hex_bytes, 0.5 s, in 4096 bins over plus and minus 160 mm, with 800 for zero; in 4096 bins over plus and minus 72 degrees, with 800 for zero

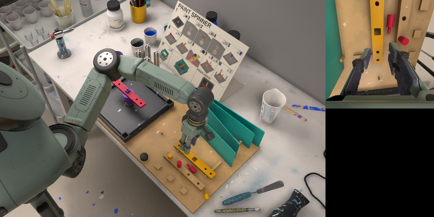R 94 1101 664, -10 99 -8, -72 -13 -68, 38. Camera 1195, -1 80 61, 100 1 0

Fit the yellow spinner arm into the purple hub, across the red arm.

8AD7E38DA7E9804800AEE
